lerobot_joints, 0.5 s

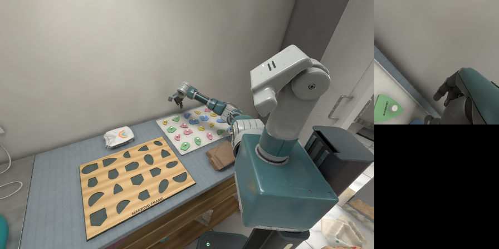R joints -8 67 31 78 31 -73 21, 386 -745 113, -16 -23 -96, 65 -76 7, 16, tips 15 25 124, 15 68 125, 6 43 74, -10 40 66, -21 39 60. Torso joints 651. Base. Camera 246 315 735, 6 -80 -60, -100 -9 2
{"j1.pos": -7.9, "j2.pos": 66.7, "j3.pos": 31.1, "j4.pos": 77.8, "j5.pos": 31.5, "j6.pos": -72.7, "j7.pos": 20.9, "grip.pos": 17, "thumb_x.pos": 15.3, "thumb_y.pos": 24.8, "thumb_z.pos": 124.4, "index_x.pos": 14.8, "index_y.pos": 68.2, "index_z.pos": 125.0, "middle_x.pos": 6.5, "middle_y.pos": 43.4, "middle_z.pos": 74.2, "ring_x.pos": -9.7, "ring_y.pos": 40.2, "ring_z.pos": 65.7, "little_x.pos": -21.2, "little_y.pos": 39.1, "little_z.pos": 59.6, "t1.pos": 650.6, "forward.pos": 0.0, "left.pos": 0.0, "turn_left.pos": 0.0}

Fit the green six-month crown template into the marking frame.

{"j1.pos": -7.9, "j2.pos": 67.9, "j3.pos": 34.0, "j4.pos": 75.2, "j5.pos": 40.4, "j6.pos": -75.9, "j7.pos": 29.6, "grip.pos": 17, "thumb_x.pos": 15.4, "thumb_y.pos": 24.9, "thumb_z.pos": 124.4, "index_x.pos": 14.6, "index_y.pos": 68.5, "index_z.pos": 125.0, "middle_x.pos": 6.1, "middle_y.pos": 43.3, "middle_z.pos": 73.8, "ring_x.pos": -9.7, "ring_y.pos": 40.2, "ring_z.pos": 65.7, "little_x.pos": -21.0, "little_y.pos": 39.2, "little_z.pos": 59.7, "t1.pos": 650.8, "forward.pos": -0.1, "left.pos": -0.1, "turn_left.pos": 0.0}
